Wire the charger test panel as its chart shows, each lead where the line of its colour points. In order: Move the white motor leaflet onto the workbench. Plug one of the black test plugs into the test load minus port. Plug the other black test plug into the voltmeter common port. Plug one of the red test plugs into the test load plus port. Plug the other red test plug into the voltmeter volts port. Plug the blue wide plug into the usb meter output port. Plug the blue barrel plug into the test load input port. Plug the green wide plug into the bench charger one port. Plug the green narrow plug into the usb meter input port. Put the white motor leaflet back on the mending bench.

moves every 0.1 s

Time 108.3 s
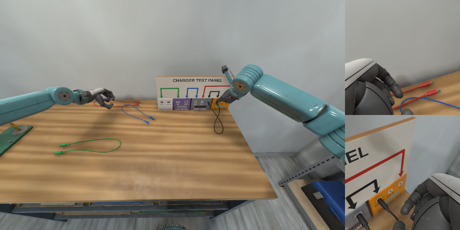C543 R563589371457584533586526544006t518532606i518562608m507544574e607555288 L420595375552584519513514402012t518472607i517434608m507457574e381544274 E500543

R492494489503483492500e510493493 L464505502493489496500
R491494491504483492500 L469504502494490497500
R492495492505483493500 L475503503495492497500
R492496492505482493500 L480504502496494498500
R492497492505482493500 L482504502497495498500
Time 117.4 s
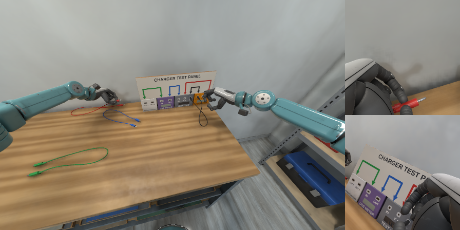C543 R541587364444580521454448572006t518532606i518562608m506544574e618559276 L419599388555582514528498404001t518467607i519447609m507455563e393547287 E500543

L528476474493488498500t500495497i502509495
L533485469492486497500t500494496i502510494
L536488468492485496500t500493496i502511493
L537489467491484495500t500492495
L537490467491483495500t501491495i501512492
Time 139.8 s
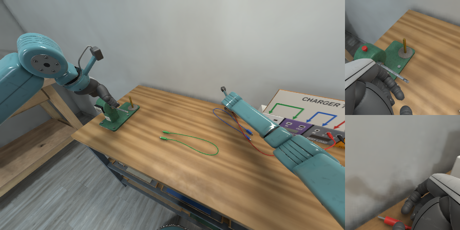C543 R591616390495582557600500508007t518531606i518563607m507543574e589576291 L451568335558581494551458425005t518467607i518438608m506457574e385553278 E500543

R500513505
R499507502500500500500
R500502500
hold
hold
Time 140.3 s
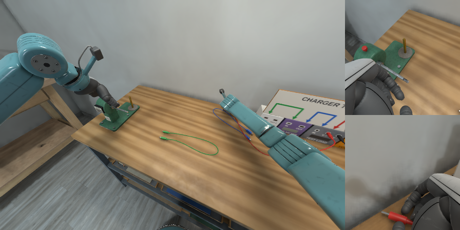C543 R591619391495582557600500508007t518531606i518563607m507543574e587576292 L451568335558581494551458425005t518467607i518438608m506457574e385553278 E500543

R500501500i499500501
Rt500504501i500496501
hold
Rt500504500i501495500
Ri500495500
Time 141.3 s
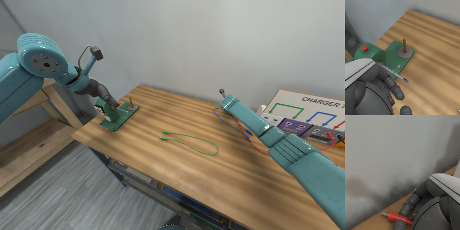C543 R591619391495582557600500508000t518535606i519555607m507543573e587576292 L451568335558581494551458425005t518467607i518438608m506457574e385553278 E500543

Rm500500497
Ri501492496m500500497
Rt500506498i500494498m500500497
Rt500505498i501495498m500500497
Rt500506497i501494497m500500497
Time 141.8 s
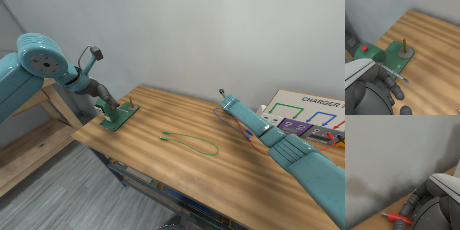C543 R591619391495582557600500508000t518535606i519555608m507543568e587576292 L451568335558581494551458425005t518467607i518438608m506457574e385553278 E500543

Rt500507497i501493497m500500497
Rt500508496i501492496m500500497
R500495500t501509496
R500485500m500501498
R499471501t500508497
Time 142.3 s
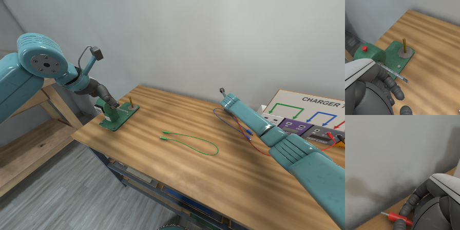C543 R591617391495582557600500508000t518535606i519555608m507544564e588575291 L451568335558581494551458425005t518467607i518438608m506457574e385553278 E500543

R499461500t500505498i501495497m500501499e510485503
R499453499t500504498i501496498
R500448499
R498451491500501504500
R496457480499502510500m500500501
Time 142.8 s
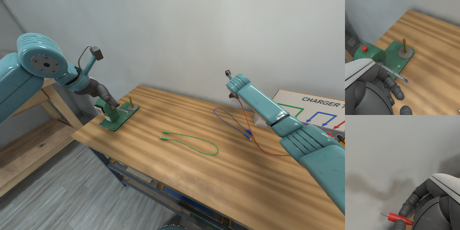C543 R590593390494582557600502507000t518535606i519555608m507545563e593567293 L451568335558581494551458425005t518467607i518438608m506457574e385553278 E500543

R494471470499503515500
R493485464499503517500t501506497i501495497e523505484
R492496461499503518500t501507497i501494497m500500499e524510480
R492499461500504519500i501493496e521512479
R492499462500504518500t501508496i501492496
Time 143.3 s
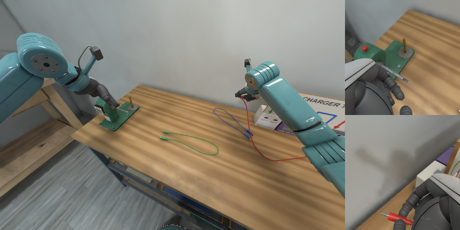C543 R585584371473577558595532502000t518535606i519555608m507545563e604570285 L451568335558581494551458425005t518467607i518438608m506457574e385553278 E500543

R492499463500503517500t501509495i502491495
R493500469499502515500
R495501478499502511500
R497501487500502507500
Rt501507497i499494496
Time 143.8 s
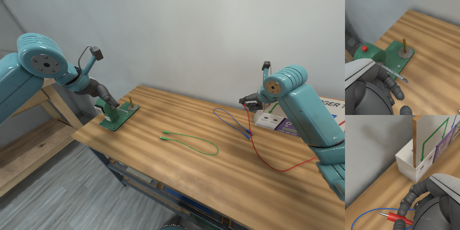C543 R582583357459569560585552498000t518535606i521555608m507545563e610576276 L451568335558581494551458425005t518467607i518438608m506457574e385553278 E500543

Rt500504498i498496497
hold
R499501500499499500500t501504498i500496498m500500501
hold
R500500500
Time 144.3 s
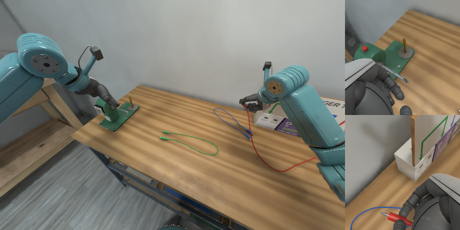C543 R582583357458569559585553498000t518535606i519555608m507545563e610576276 L451568335558581494551458425005t518467607i518438608m506457574e385553278 E500543

hold
B499495496
B497485485
B494473472
B491461461
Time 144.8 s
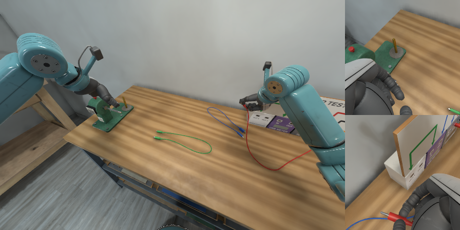C543 R582583357459569559585552498000t518535606i519555608m507545563e611576276 L451568335558581494551458425005t518467607i518438608m506457574e386553278 E500543

B489452452
B487445444
B486441440
B485440439
B485442440
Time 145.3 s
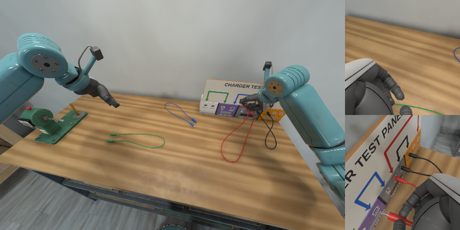C543 R582583357458569559585553498000t518535606i519555608m507545563e610576276 L451568335558581493551458425005t518467607i518438608m506457574e385553278 E500543

B487446444
B489453452
B491463462
B494474473
B497487486
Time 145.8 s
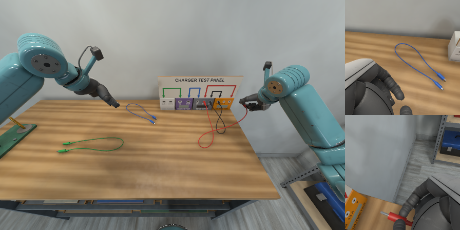C543 R582583357458569559585553498000t518535606i519555608m507545563e609576276 L451568335557582494551458425005t518467607i518438608m506457574e385553279 E500543

hold
hold
hold
hold
hold
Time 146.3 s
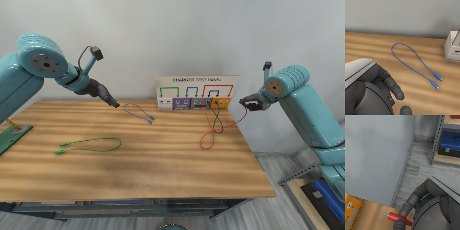C543 R582583357458569559585553498000t518535606i519555608m507545563e610576276 L451568335558581494551458425005t518467607i518438608m506457574e385553278 E500543

hold
hold
R500507505500499500500 L510502504503504502500
R500516511500498500500 L521504508506507503500
R500525518500497500500 L528505511507509504500
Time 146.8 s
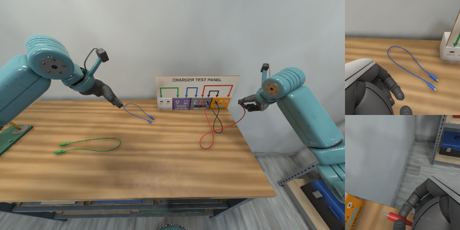C543 R582586359458569558585553499000t518535606i519555608m507545563e609577276 L455569337555583494548463421005t518467607i518438608m506457574e388554281 E500543

R500529523500497500500 L530505512508510505500
R499528525500497500500 L534506514509512505500
R499524525500497500500t500506498i501495497 L538507516511513505500
R499518523t500507497i501494496m500500499 L540508516512514504500
R500513521i501493496 L540508516513514504500
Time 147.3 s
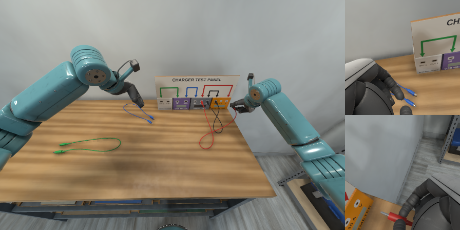C543 R581599370454570556585553503000t518535606i519555608m507545563e603579280 L471572344547588497533479408005t518467607i518438608m506457574e400556290 E500543

R500509519t501508496i501492496 L540508516513514503500
R499507517t501505497i501494497 L540508516512514503500e522504511
R500506515t501504498i501495498 L539508516512514502500e521503510
R500504513 L539508516513514502500
Ri501496498m500500501 L539508516513514501500
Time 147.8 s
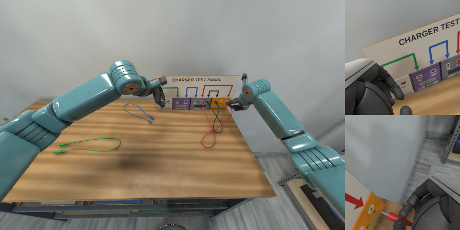C543 R581604380455569556585553503000t518535606i519555608m507545563e598578285 L494577354542591507505505400005t518467607i518438608m506457574e412559296 E500543

R500500502 L539508516513514500500
L538508515513514500500
R500500500 L538509516513514499500
L538509516513514498500
L538509516513514498500e523504504
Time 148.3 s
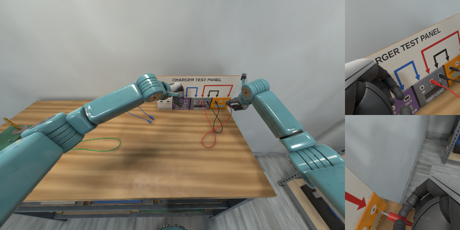C543 R581604381455569556585553503000t518535606i519555608m507545563e598578285 L515581363544588516480528406005t518467607i518438608m506457574e425563299 E500543

L538508516513515498500
L537508516512514497500
L531507514510512497500
L525506511508510497500
L522505510507509497500
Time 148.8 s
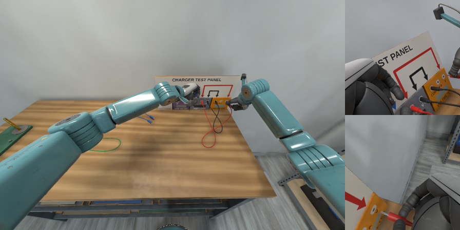C543 R581604381455569556585553503000t518535606i519555608m507545563e598578285 L533585371552583522460546421005t518467607i518438608m506457574e438563301 E500543

L520505509506507497500
L512502506504504498500
hold
hold
hold
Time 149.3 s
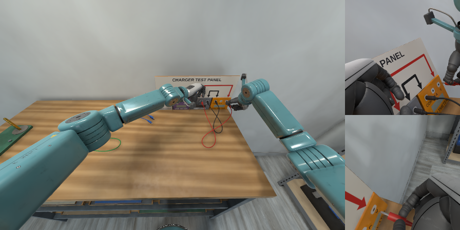C543 R581604381455569556585553503000t518535606i519555608m507545563e598578285 L539586373556580523456552427005t518467607i518438608m506457574e443562301 E500543

hold
hold
R500501502498499500500
R500502505496498500500
R500502506
R499501505
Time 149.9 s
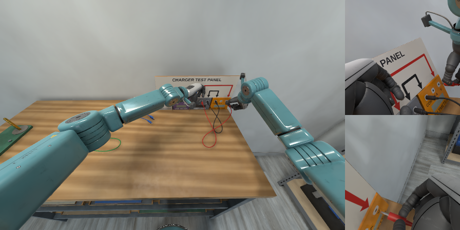C543 R581604382454571553585553503000t518535606i519555608m507545563e596576287 L539586373556580523456552427005t518467607i518438608m506457574e443562301 E500543

R500500504
R500500504
R500500505
R500500505
hold
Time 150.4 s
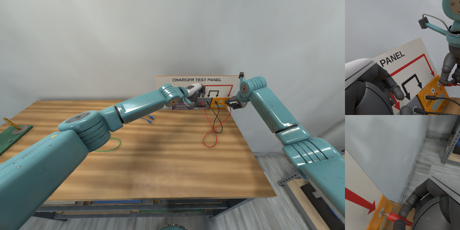C543 R581604385454571553585553503000t518535606i519555608m507545563e594575289 L539586373556580523456552427005t518467607i518438608m506457574e443562301 E500543

hold
hold
L500500501
Rt500505498i501494497m500500501
R500499500499501500500t501510495i502490494
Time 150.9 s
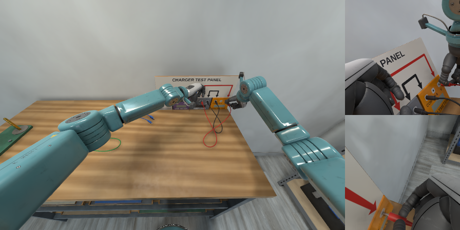C543 R581604385454571553585553503000t518535606i519555608m507545564e594575289 L539586373556580523456552427005t518467607i518438608m506457574e443562302 E500543

R500497501498502500500t502514493i503487491
Rm500500499
R499499503t502517490i502484488
R500500503t502514492i503487491
R501499503t502515491i503485490
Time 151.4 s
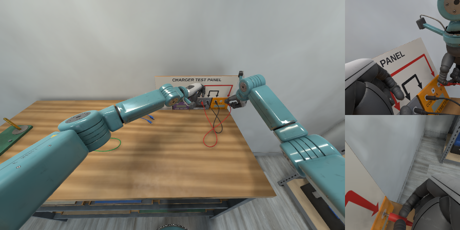C543 R581604386455572552585553500000t518535606i519555608m507545563e593573290 L539586373556580523456552427005t518467607i518438608m506457574e443562302 E500543

Rt503518489i504483487
R500500502t503521487i504481485
Rt504523484i505478482
Rt504526482i506476480
Rt504528479i506475477
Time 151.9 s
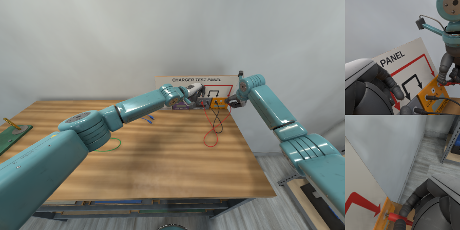C543 R581604386455572552585553500000t518536607i519555609m507545563e593573291 L539586373556580523456552427005t518467607i518438608m506457574e443562301 E500543

hold
Rt505527479
hold
hold
hold
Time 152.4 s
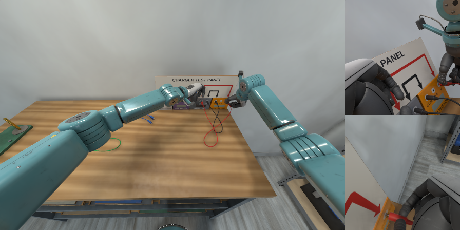C543 R581604386455572552585553500000t517536607i519556609m507545563e592573291 L539586373556580523456552427005t518467607i518438608m506457574e443562301 E500543

hold
R500499501500501500500
R500499503
R499499504
R499499505
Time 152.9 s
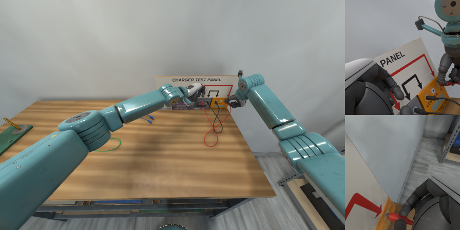C543 R581604387455572552585553499000t517536606i519556609m507545563e592573291 L539586373556580523456552427005t518467607i518438608m506457574e443562302 E500543

R499499506
R499498506
R499498507
R499499507
hold
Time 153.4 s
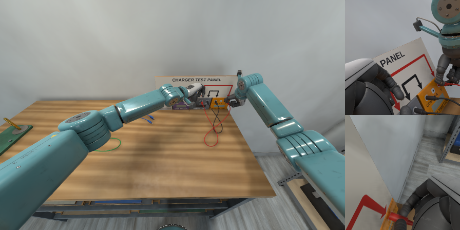C543 R581604388455573552585553499000t517536606i518556609m507545563e590572293 L539586373556580523456552427005t518467607i518438608m506457574e443562302 E500543

hold
hold
R500499502
R500499501
R500500499
R500500498
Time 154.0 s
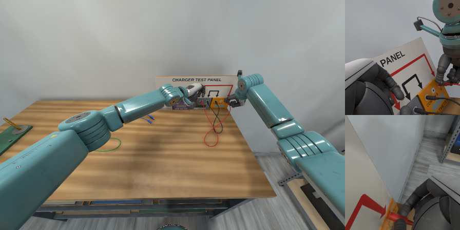C543 R581604388455572553585553500000t517536607i519556609m507545563e591572292 L539586373556580523456552427005t518467607i518438608m506457574e443562301 E500543

Rt505525481i507475477m500501499
Rt504522485i505478481
Rt503521486i505479483
hold
hold
Rt502517490i504482487m500500499
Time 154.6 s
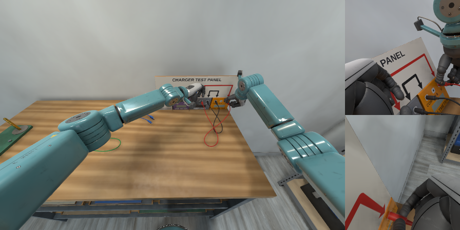C543 R581604388455572552585553500000t518536607i519555609m507546562e591572292 L539586373556580523456552427005t518467607i518438608m506457574e443562301 E500543

Rt501511494i502488492 L497500498t500504500i500497500
Rt501503498i501496498m499500500 L487500495499500500500
R500499501t500499500i499500500m500500501 L473499491497499500500
Rt500499500i498501500 L459499486495498500500e456503495
Rt500498500i499502500 L451499483494498500500e448501492
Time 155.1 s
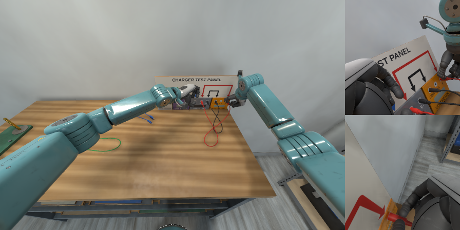C543 R581604388455572553585553500002t518534607i519556609m507546562e591572292 L528586370555581521457549424010t518471606i518435608m506456574e431564300 E500543

R501498500t500498500i499503500 L448499482494498500500e447499488
R503495498t500494501i499508499m500499502 L447499482494498500500
R507488494t499493501i499509499m500498506 L446499483494498501500
R510483489499499500500t499496500i499506499m500498507e515495495 L446499483493498501500
R509478485499495499500t499499499m500499507 L446500484493498500500
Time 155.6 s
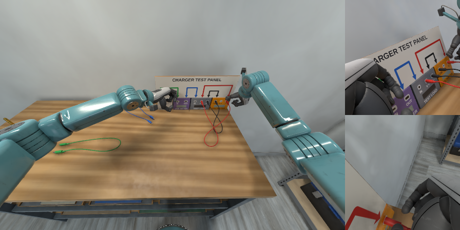C543 R583599385455572552585553500012t518528607i517566608m507543568e595571291 L500586360554583515460540417011t518471607i518435608m506456574e405562292 E500543

R505477481499491499500m500500506 L446500484493498500500
R499480479499488499500 L446501485493498500500
R494484479499485498500 L446501487494498500500e464484472
R492486479499484498500i500499500 L446502488494498500500
R492486479499484498500 L445502488493498500500
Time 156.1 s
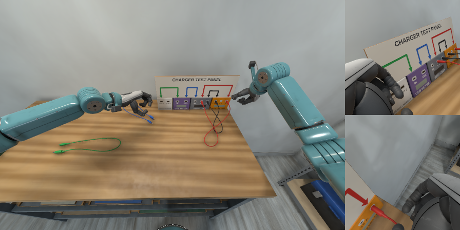C543 R582589374447575540584550519012t517528606i517566608m507543574e604570285 L471586352554584508464531412011t518471607i518435608m506456574e384556276 E500543

R492485480499484498500 L445503489493499500500
R492485480499484498500 L445504491493499500500
R492485480499484498500 L445505492493498500500
R492486480499484498500 L445506493493498500500
R492486480500484498500 L445507495494498500500
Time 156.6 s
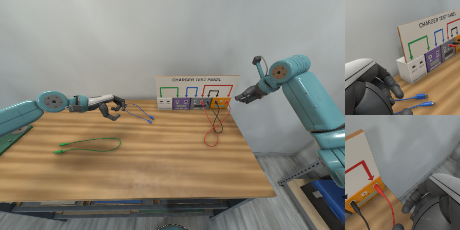C543 R578581362441577523578547542011t517528606i517565608m507543574e609569281 L442588346554584499468520407011t518471607i518435608m506456574e374553261 E500543

R491486480500483498500 L445508496494499500500
R491485480500484498500 L445509498493499500500
R491485480500484498500e509491495 L445509499493498500500e497496494
R492486480500484498500e512487494 L445510500494498500500
R492486481500485498500e512486494 L445509499494499500500
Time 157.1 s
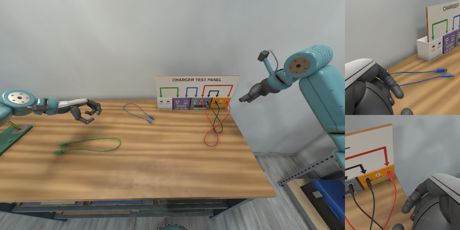C543 R573575352440580507565544562011t517528606i517565608m507543574e614565278 L415592345555583492470510405011t518471607i518435608m506456574e371552256 E500543

R493487484500487498500e509489495 L447510499494499500500
R494490486500488499500e508489495 L452509500494498500500
R495491488500490499500e508489495 L463507500495499501500
R496493490500492499500e505493497 L475504500497499501500
R498496494e503496498 L487502500
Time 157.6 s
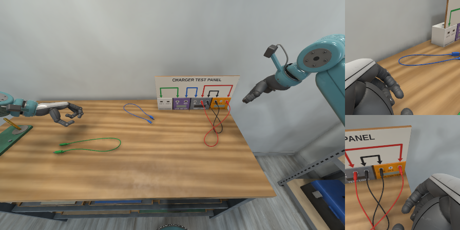C543 R570569343443582494551541576011t517528606i517565608m507543574e618560276 L390597344555582485472501404011t518471607i518435608m506456574e374553261 E500543

R499499498
hold
hold
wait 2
R499500500 L499500500
L499500501
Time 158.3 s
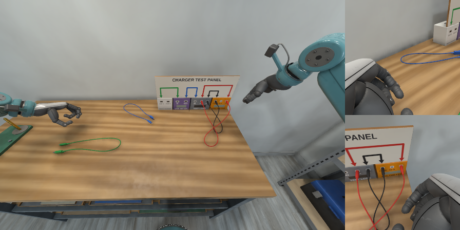C543 R570568343443582493550542576011t517528606i517565608m507543574e619559276 L389597344555582485473500404011t518471607i518435608m506456574e374553261 E500543

L499500501
hold
hold
hold
B500500495
B500500483
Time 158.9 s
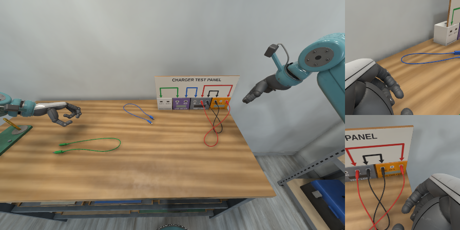C543 R570568343443582493550542576011t517528606i517565608m507543574e619559276 L388597344555582485473500404011t518471607i518435608m506456574e374553261 E500543

B500500468
B501500453
B501499442
B501499435
B500499433
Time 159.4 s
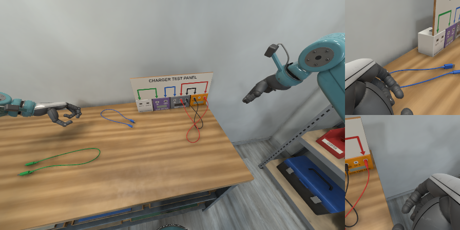C543 R570568343443582493550542576011t517528606i517565608m507543574e620559273 L389597344555582485473500404011t518471607i518435608m506456574e376553265 E500543

B500499435
B500499442
B501500452
B501500466
B500500482
